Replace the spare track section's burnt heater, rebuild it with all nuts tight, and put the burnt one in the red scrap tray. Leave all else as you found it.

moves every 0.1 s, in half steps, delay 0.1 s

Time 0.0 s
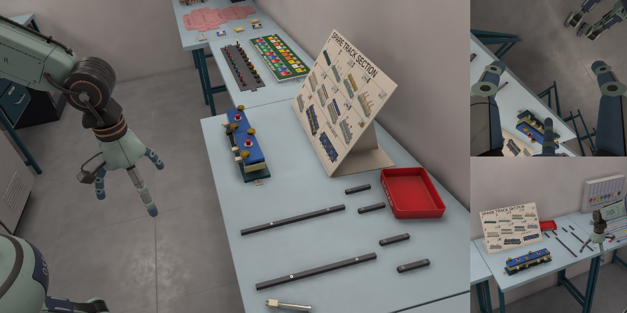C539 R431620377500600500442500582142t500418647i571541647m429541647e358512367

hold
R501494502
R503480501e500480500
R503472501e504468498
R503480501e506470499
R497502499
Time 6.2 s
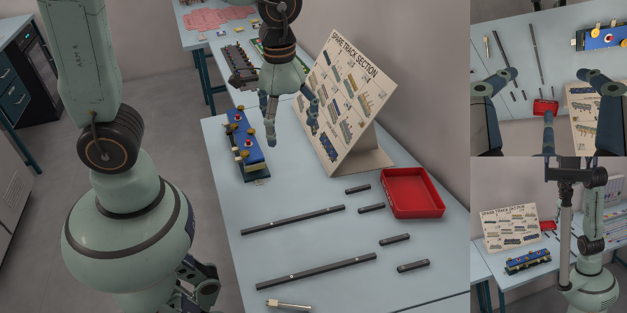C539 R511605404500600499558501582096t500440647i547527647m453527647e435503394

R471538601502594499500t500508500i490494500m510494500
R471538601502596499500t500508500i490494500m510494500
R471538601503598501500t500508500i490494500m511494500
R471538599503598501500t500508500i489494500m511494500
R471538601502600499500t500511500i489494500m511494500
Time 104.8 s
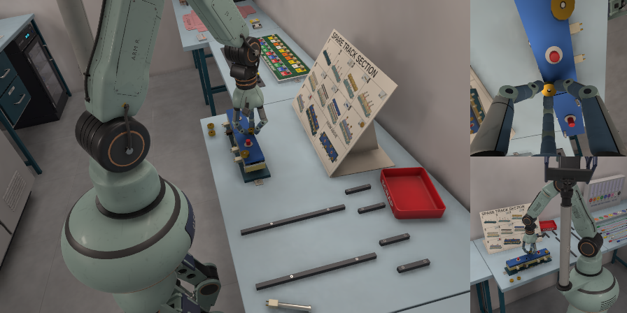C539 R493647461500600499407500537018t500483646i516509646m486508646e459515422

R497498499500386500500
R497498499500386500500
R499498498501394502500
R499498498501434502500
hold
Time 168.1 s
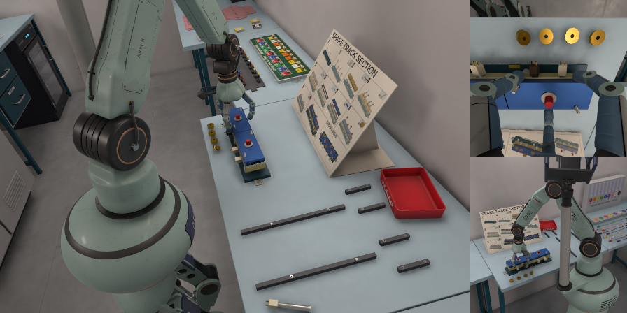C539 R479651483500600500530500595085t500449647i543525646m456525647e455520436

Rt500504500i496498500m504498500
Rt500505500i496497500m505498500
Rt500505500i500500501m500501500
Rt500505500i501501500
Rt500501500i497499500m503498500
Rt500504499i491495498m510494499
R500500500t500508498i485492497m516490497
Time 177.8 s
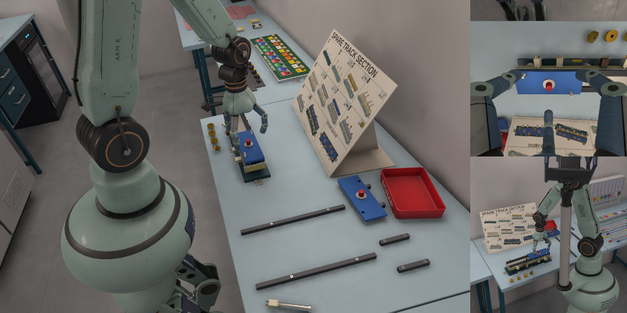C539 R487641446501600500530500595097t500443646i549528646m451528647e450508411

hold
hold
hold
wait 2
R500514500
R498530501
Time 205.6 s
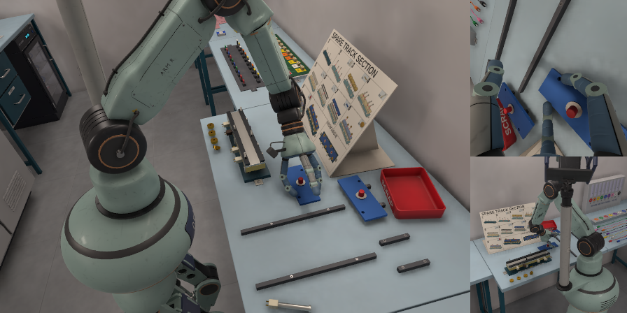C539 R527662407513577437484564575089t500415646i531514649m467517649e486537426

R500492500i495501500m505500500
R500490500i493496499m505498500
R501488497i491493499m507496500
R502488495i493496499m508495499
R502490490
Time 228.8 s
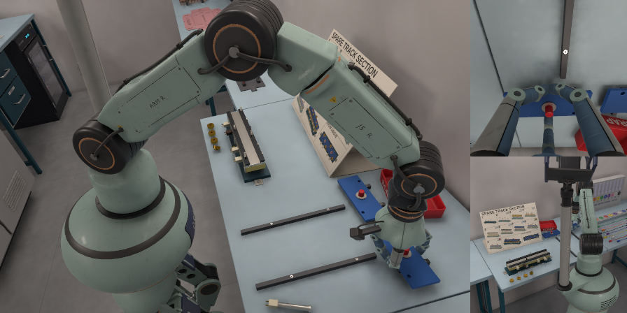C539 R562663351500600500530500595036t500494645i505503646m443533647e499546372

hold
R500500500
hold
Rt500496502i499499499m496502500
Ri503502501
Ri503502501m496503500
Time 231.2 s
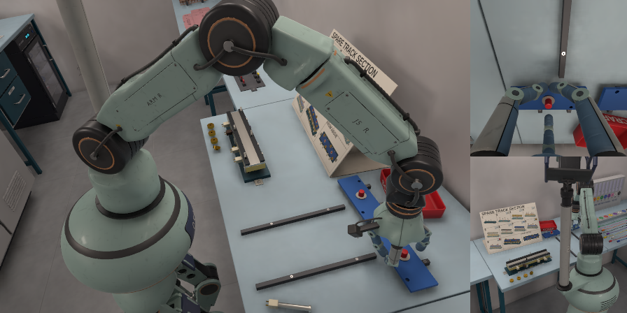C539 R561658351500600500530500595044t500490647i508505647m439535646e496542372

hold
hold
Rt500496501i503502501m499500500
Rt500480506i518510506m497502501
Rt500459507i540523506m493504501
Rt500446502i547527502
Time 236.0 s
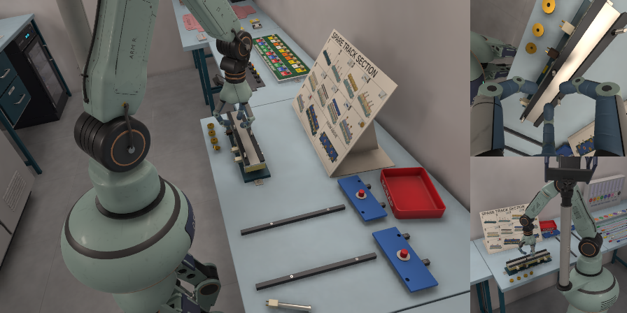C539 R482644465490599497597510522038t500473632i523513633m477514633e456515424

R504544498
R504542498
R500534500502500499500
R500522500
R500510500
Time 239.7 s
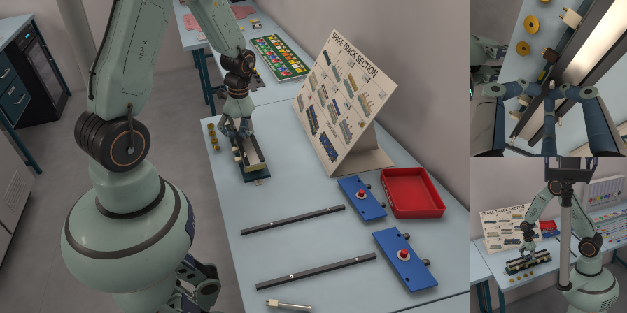C539 R483655464489599498597511522008t500479632i505505633m494505633e462520429

hold
hold
hold
R499500498
hold
hold
R500502500
hold
hold
R500500500
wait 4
R500496500
R500494500
R500490500498500501500m505496496
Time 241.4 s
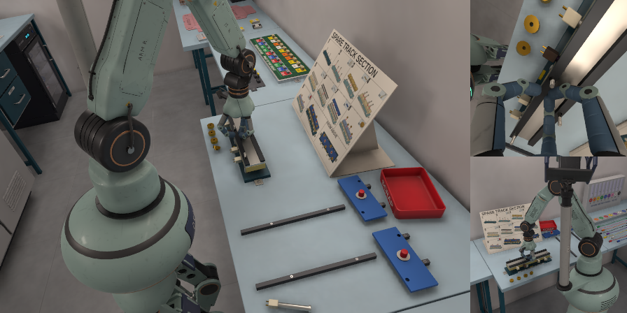C539 R483655464489599498597511522008t500479633i506505633m493505633e461519429

R500488500497500499500t500506497i493495494m507495495
Rt500507497i492494494
Rt500508496i491494493m508495494
hold
Rt500509495i490493492m509494493
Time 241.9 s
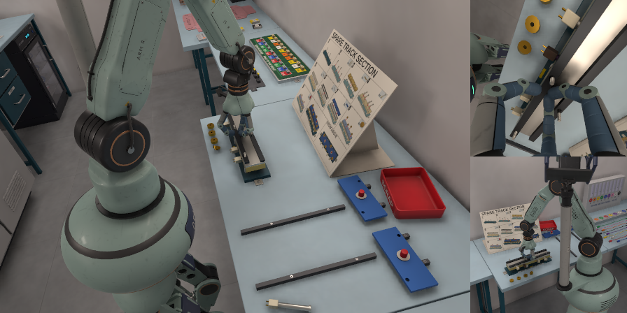C539 R483653464490599497597510522008t500479633i505504634m494504633e461519428

Ri490493491m510494492
Rt500510494i489492490m511493491
Ri488492490
Rt500511493i488492489m512492490
Ri487491488
Rt500512493m513492489
Rt500513492i486491487m514491488
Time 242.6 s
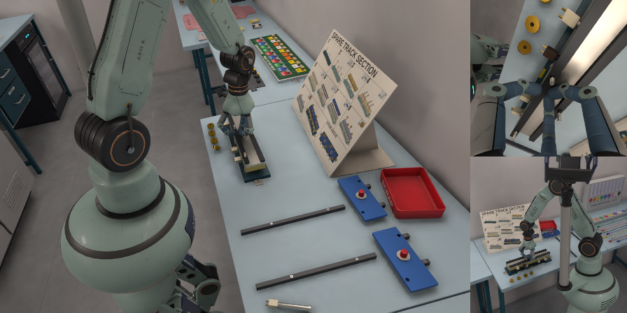C539 R483653464490599497597510522007t500479634i505504633m494504633e461519428

R498498501i485490486m514491487
R498494501t500514491m515491486
R500488500i484489485m515490486
R499486498t500515490i484489484m516490485
R500486500i483489484
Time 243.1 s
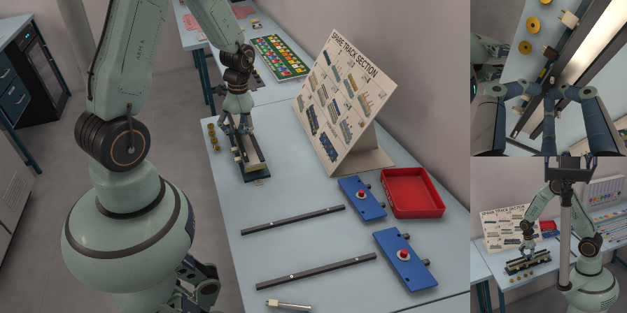C539 R483652464490599497597510522007t500480634i505504633m494504633e460518427

R500490500i483488483m517489484
Rt500516489i482488482m518489483
hold
hold
hold
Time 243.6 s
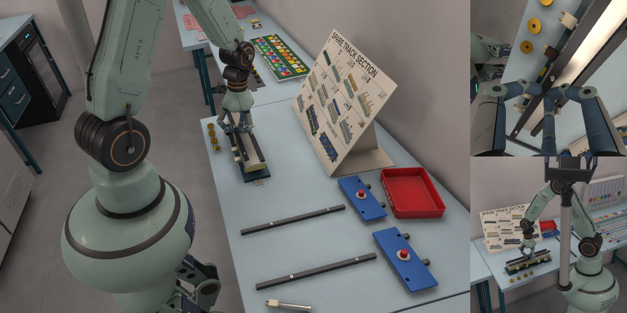C539 R483650464490599497597510522007t500479634i505504633m494504633e459517427

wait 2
R500494500
R500488500
R500486500
R500486500
hold
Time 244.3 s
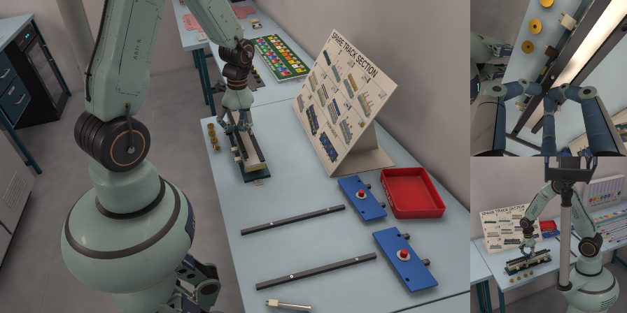C539 R483648464490599497597510522007t500479634i505504633m494504633e458516425

hold
hold
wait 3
R500490500
R500480500
R498478501
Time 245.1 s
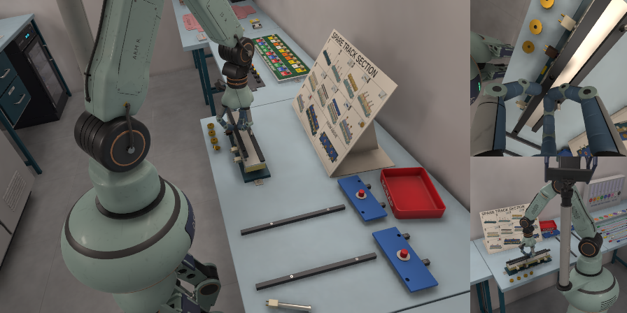C539 R483647464490599497597510522007t500479634i505504633m494504633e457515424

R500476500
R500470500
R501466497
R507472491
R513480479
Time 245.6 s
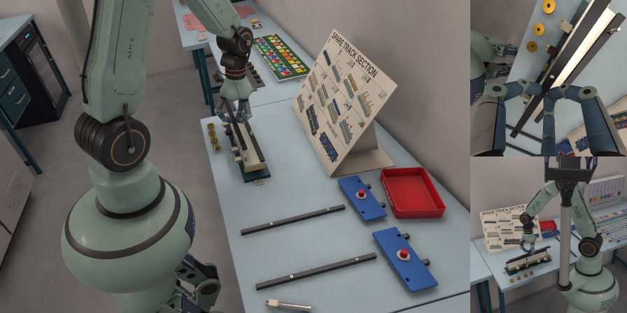C539 R483639464490599497597510522007t500479634i505504633m494504633e454512420

R524488459
R534496442
R543504423
R549506412498500501500
R554508407
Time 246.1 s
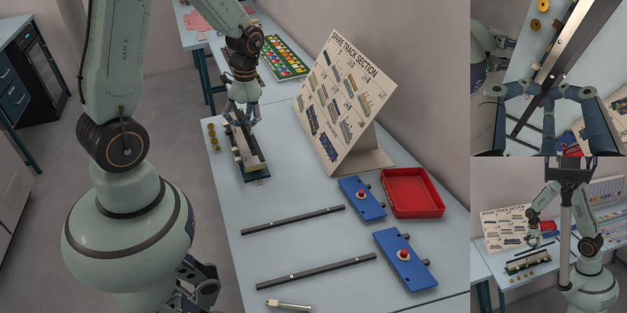C539 R492638449490599497597511522007t500479634i505504633m494504633e456511412

R556508407
R557508404
R558508406
R557510404
R555514405
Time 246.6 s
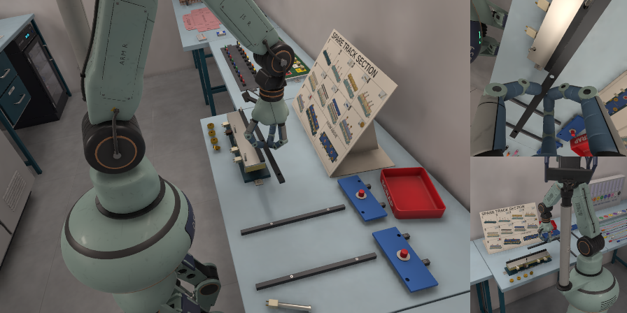C539 R508640423489599497597511522007t500479634i505504633m494504633e463513404

R551520404
R548524403
R543528403
R541532402
R538536401
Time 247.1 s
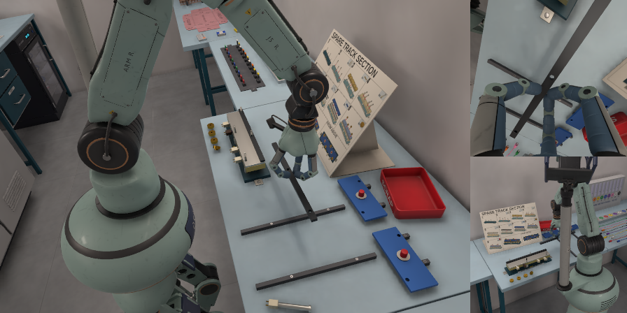C539 R521647397489599497597511522007t500479634i505504633m494504633e475519395

R537536404
R535534409
R531532415
R524524433
R517516454
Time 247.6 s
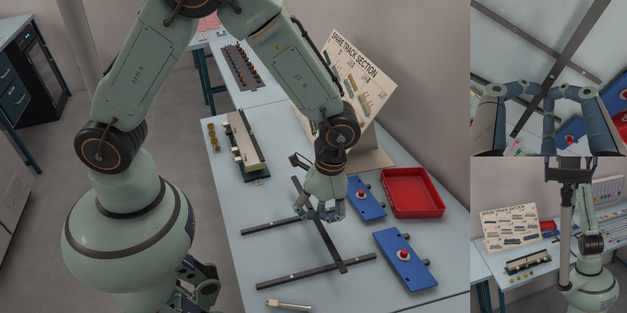C539 R531656372489599497597511521007t500479635i505504633m494504633e485527384

R509508475
hold
R500500500500500500500
hold
hold
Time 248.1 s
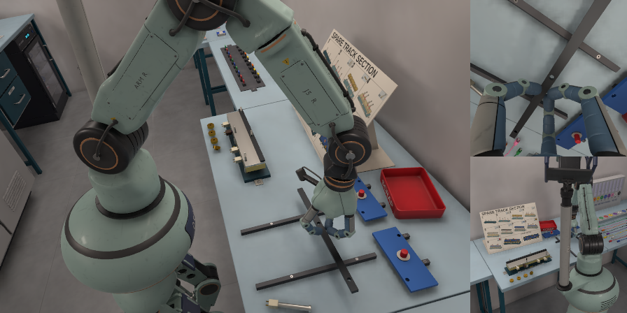C539 R532658368489599497597511522007t500479635i505504633m494504633e486528382

hold
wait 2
R499514503
R497530503
R497528503500498500500
R498518501
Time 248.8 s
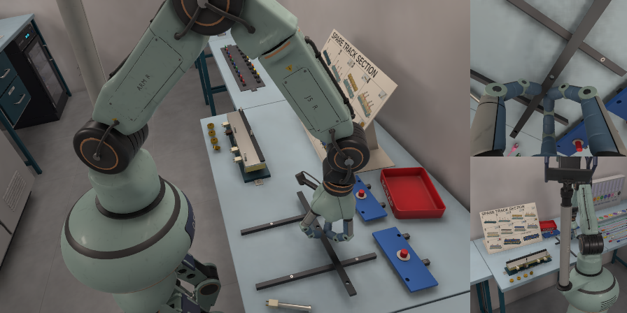C539 R532663368489599497597511522007t500479635i505504633m494504633e489531382

R498512501
R500508500
R500504500
hold
R500500500
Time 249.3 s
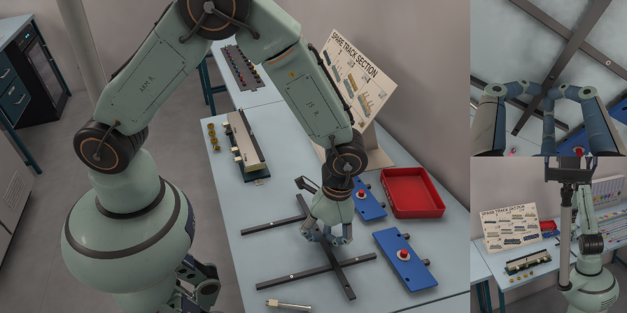C539 R532665368489599497597511522007t500479634i505504633m494504633e490532382

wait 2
Rt500511492i490493489m510494489
Rt500501497i506502497m495502497
Rt500495498i517509500m484509500
R500500500t500493498i518509501m483509501
hold
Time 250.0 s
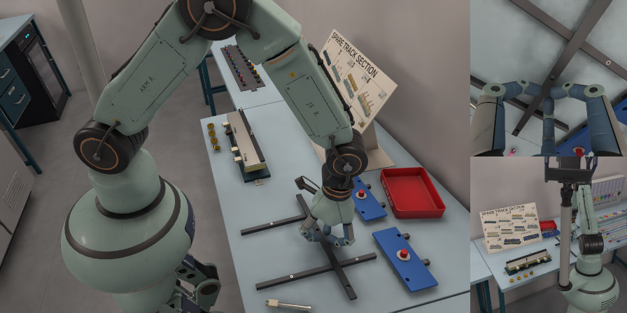C539 R532665368490599497597511522027t500475632i517510632m483510632e490532382

Rt500498500
hold
hold
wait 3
R500496500
R500480500
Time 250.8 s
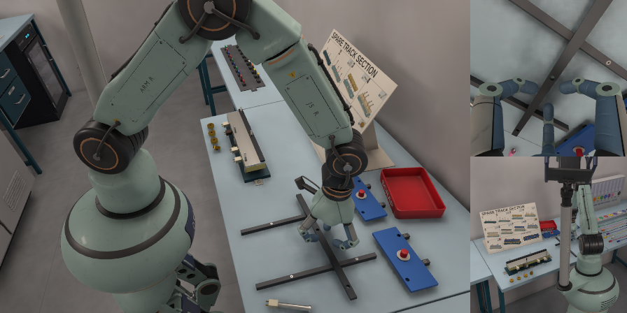C539 R532665368490599497597511522037t500473632i523513633m477513632e490532382

R499464503
R492462512
R485468526
R476470545
R466470562
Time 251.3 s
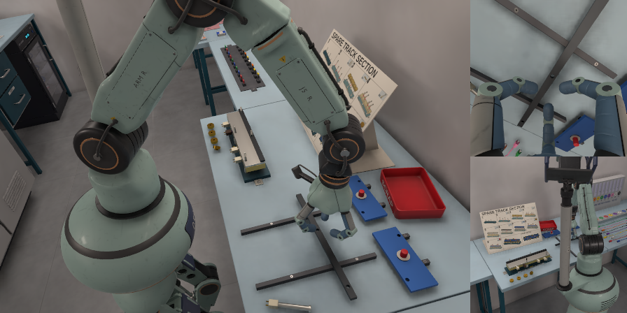C539 R529656372490599497597511522037t500473632i523513633m477513632e483525386

R459470576
R455474584
R454474591
R457474592
R459474593
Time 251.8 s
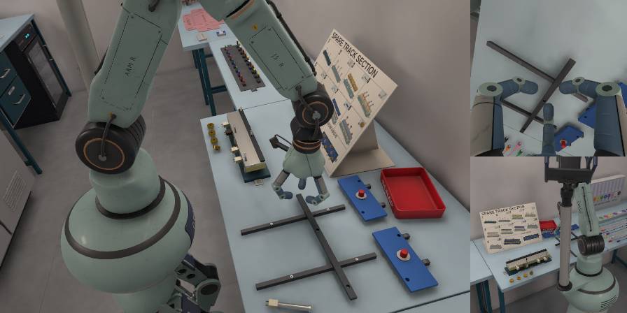C539 R517649395490599496597511522037t500473632i523513633m477513632e471516397

R464476594503502501500
R467476597
R470478598
R471478599
R473480599
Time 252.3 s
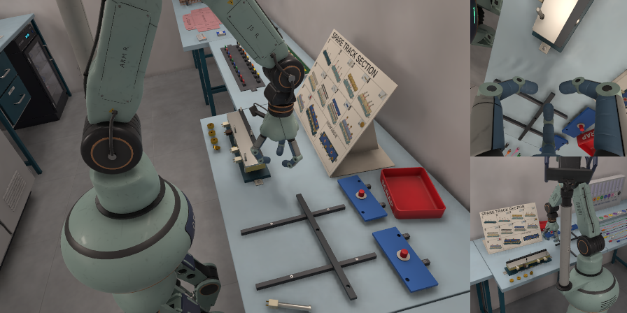C539 R507642421490599496597511522037t500473632i523513633m477513632e462512406

R473486601
R474492602
R472500603
R473506599
R473514594
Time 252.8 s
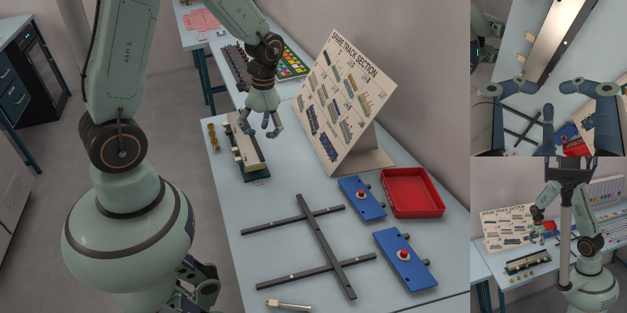C539 R499640448490599497597511522037t500473632i523513633m477513632e460514416

R475518585
R482518564503500501500
R487514545
R493506525
hold
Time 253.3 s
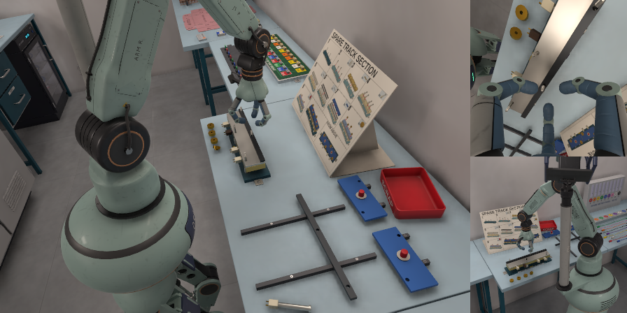C539 R493644466490599497597511522037t500473632i523513633m477513632e461517425

hold
hold
hold
hold
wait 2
R502518499501500502500
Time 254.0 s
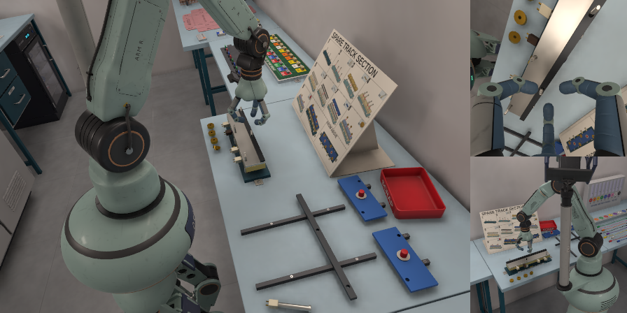C539 R493644466489599498597511522037t500473632i523513633m477513632e461517425

R502538499
R502544499
R500542500500502500500
R500534500
R500522500
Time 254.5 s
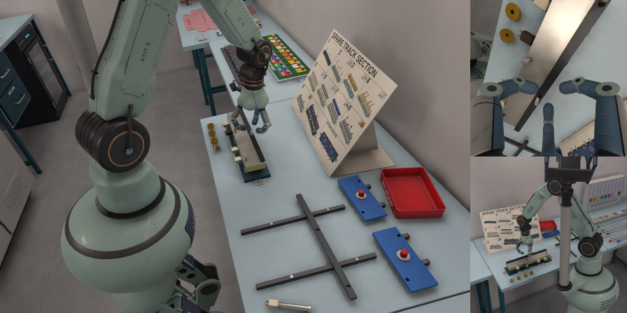C539 R494653466488599498597512521037t500473632i523513633m477513632e466523430

R500510500
hold
hold
Rt500506500i496498500m504498500
hold
R498500501i496498500
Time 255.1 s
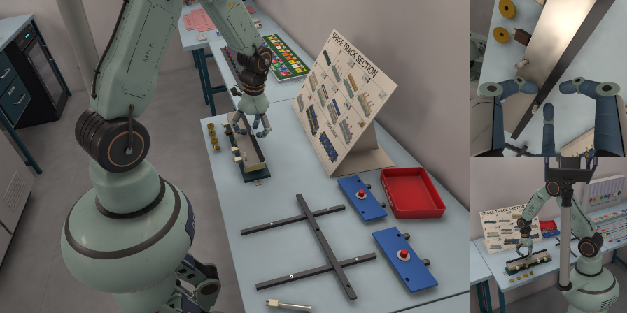C539 R494655466488599498597512521033t500476632i522512633m478512632e467523430

Rt500503500i496498500m504498500
R500500500t500497500i496498500m504498500
Ri496498500
Ri496497500m504498500
Ri496497500m504498500
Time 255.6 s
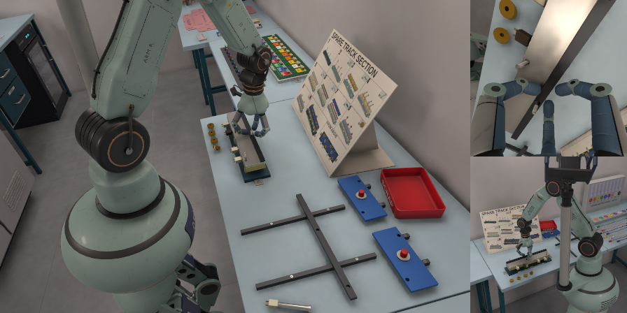C539 R493655466489599498597512521025t500476632i516509633m484510632e467523430

Ri496497500m504498500
Ri495498500m504498500
Ri495498500m504498500
Ri495497499m504497500
Ri500499499m504497500
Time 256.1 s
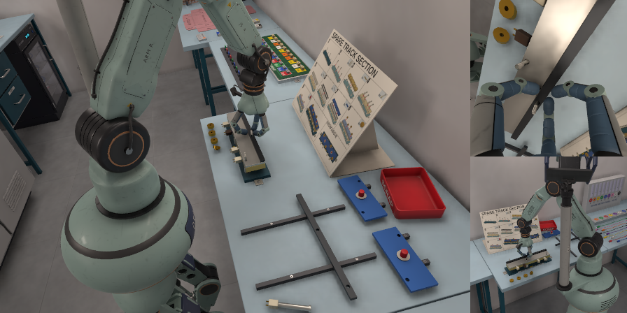C539 R494655466489599498597512521016t500476632i510506633m489507632e467523430

Rm504497500
Rm504498500
Rm504497500
Rt500505499i498499499m502498498
Rt500509497i492496495m507495493
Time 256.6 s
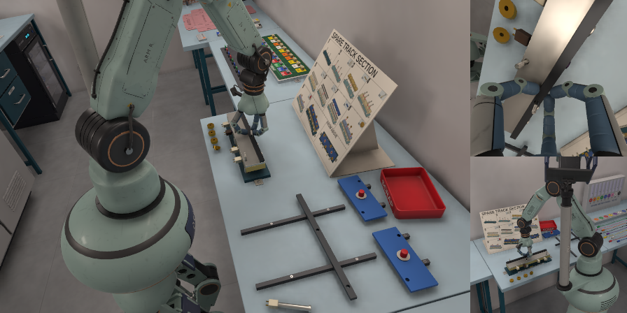C539 R494655466489599498597512521013t500476632i510506632m494505633e467523430

Rt500513494i486492490m512492488
Rt500509496i491495494m508493492
Rt500505498i495496497m505494496
hold
R498502501i495496496
R497502499t500503499i498498498m502496497
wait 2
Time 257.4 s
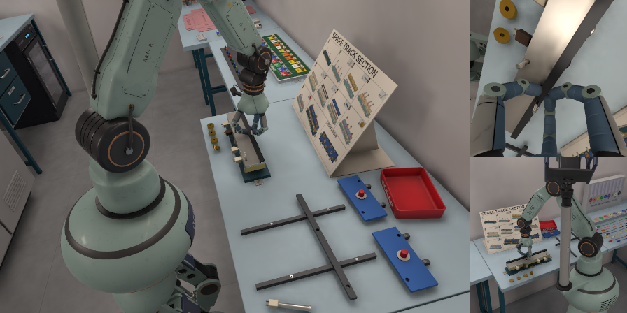C539 R493655466489599498597512521009t500480632i507505631m495505632e467523430

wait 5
R500502500
R501500502
hold
hold
hold
hold
R500500500
hold
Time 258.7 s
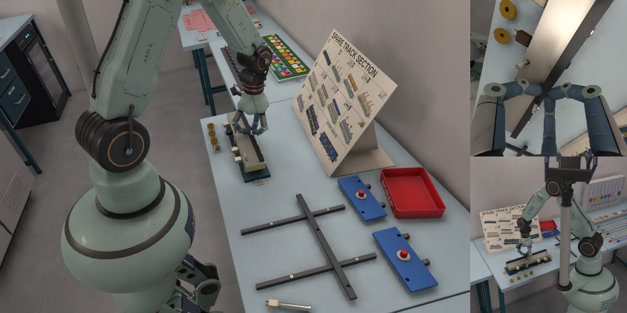C539 R494655467488599498597512521009t500479632i508505631m495505632e467523430

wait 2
R500496500
R500494500
R500492500503500501500t500505498i495497498m505496497
R500490500t500506497i495497497m506495496
R499492498t500506498i494497497
Rt500504498i493497496m507496495
